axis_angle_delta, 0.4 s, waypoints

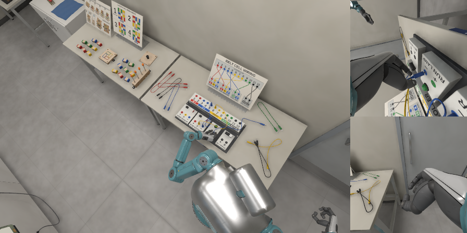R 380 -321 1059, 6 71 -70, 100 -8 0, 9, tips 17 30 106, 18 64 108, 6 44 74. L 270 412 908, 79 25 -56, -30 95 0, 7, tips 15 -31 124, 15 -62 126, 6 -43 74. Base. Camera -99 71 2387, 13 39 -91, 80 -58 -13

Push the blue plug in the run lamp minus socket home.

right position: 0.0 0.0 0.0; gripper: 0.9; thumb: 0.0 0.0 0.0; index: 0.0 0.0 -0.1; middle: -0.1 0.0 0.0
left position: -0.1 0.0 -0.1; rotation: 0.47 0.88 0.01 0.5; gripper: 0.0; thumb: 0.1 -0.8 0.0; index: 0.2 1.1 0.0; middle: 0.0 0.0 0.0
